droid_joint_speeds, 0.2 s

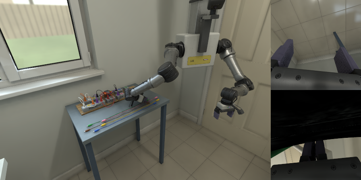R joints 82 20 128 97 -125 -92 -47, 187 -494 825, -39 75 -53, -89 -46 0, 5. L joints 40 13 -62 95 41 -102 64, 449 8 766, 0 0 -100, 0 -100 0, 94. Torso joints 312. Base. Camera 1133 -692 1371, -90 12 -43, 15 99 -5

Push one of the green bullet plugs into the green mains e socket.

[0.27, 0.02, -0.30, 0.19, -0.14, -0.14, -0.09, 1.00, 0.01, -0.01, 0.00, -0.02, 0.00, 0.01, -0.01, 0.00, 0.000, 0.000, 0.000, 0.00]
